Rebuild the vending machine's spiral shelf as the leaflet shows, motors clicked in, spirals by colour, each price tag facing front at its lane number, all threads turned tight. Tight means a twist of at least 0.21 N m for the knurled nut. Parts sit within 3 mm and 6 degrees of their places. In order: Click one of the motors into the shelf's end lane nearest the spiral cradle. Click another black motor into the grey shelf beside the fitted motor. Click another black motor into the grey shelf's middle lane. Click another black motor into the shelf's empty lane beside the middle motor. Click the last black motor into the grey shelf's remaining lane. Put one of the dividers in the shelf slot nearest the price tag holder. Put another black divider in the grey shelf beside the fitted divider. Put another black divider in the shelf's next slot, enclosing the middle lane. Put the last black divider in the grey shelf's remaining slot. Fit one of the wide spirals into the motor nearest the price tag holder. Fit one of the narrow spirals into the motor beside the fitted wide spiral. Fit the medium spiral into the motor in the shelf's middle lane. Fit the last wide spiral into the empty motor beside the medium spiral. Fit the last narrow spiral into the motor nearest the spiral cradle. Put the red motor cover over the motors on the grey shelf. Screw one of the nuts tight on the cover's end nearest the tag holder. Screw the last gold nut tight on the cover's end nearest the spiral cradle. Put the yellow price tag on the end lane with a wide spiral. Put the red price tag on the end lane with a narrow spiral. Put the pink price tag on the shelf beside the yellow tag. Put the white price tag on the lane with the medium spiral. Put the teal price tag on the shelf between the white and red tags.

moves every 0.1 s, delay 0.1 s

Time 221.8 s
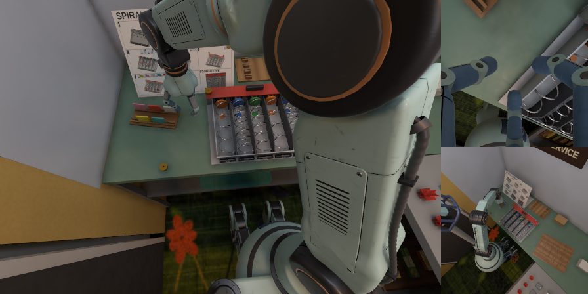C565 R473616339500600500596500528044t500470646i526515646m474515647e527519282

R475502454499450501500
R476505455499451500500
R476508455499450500500
R477513456499450500500
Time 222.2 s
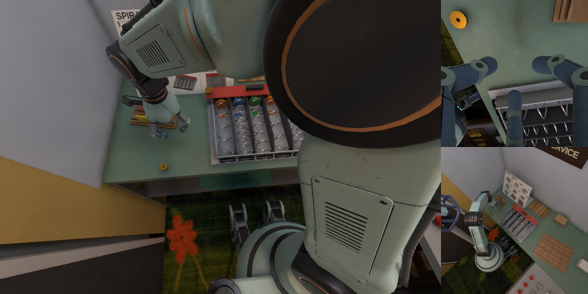C565 R462618319500600501550499586044t500470646i526515646m474515647e525516274

R478519459499452501500
R481530465499457501500
R486536473499466500500
R492534485499480500500
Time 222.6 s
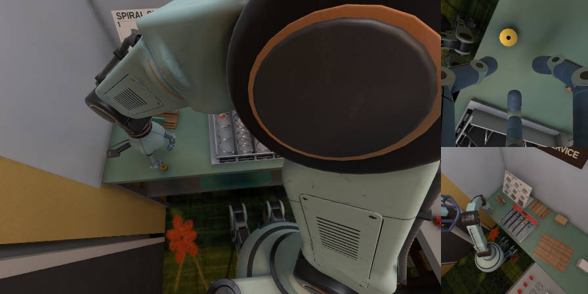C565 R453630301500600500479500598044t500470646i526515646m474515647e517518271

R497527494
R500514499499499501500
R500504500
hold
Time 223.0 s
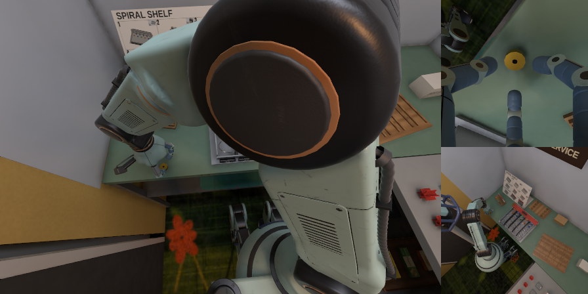C565 R452637299500600500473500596044t500470646i526515646m474515647e514520273

hold
R499508499501500500500
R498517497
R498520497
